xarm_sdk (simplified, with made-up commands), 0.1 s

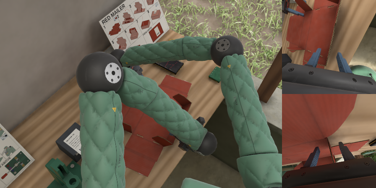R 808 -168 29, -47 -41 -78, 66 -76 0, 60. L 489 -184 66, 61 12 -78, -62 -54 -57, 50. Base. Camera 41 175 1149, 54 -23 -81, -40 -92 0
right.set_servo_cartesian([808.5, -167.9, 28.8, 179.9, 39.0, 40.9])
right.set_gripper_position(464)
left.set_servo_cartesian([488.6, -184.0, 65.7, -144.0, -14.9, -59.3])
left.set_gripper_position(383)
base.move(0.0, 0.0, 0.0)

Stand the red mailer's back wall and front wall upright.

right.set_servo_cartesian([808.6, -167.0, 28.3, 180.1, 39.1, 41.0])
left.set_servo_cartesian([509.9, -178.5, 37.6, -144.2, -15.0, -59.6])
base.move(0.0, 0.1, 0.0)
